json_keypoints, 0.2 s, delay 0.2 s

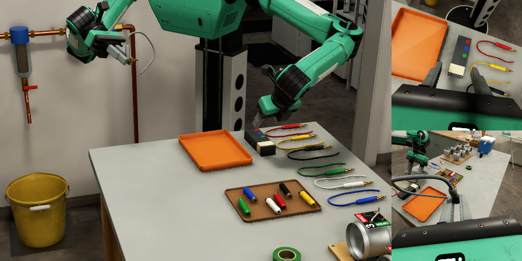R 684 187 1173, 16 92 -35, 96 -6 27, 12. L 485 537 999, -33 -51 -79, -86 51 3, 60. Camera 2023 1330 1752, -75 -51 -41, -56 83 0
{"right": {"points": [664.7, 76.0, 1214.9, 668.2, 187.7, 1168.2, 699.0, 185.7, 1176.8]}, "left": {"points": [524.8, 598.4, 1093.5, 450.3, 557.2, 999.9, 519.0, 516.1, 997.6]}}

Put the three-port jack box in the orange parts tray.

{"right": {"points": [654.8, 77.1, 1213.3, 667.4, 188.0, 1168.1, 687.0, 185.1, 1171.0]}, "left": {"points": [512.7, 587.9, 1048.6, 439.3, 556.4, 950.4, 503.4, 508.3, 950.7]}}
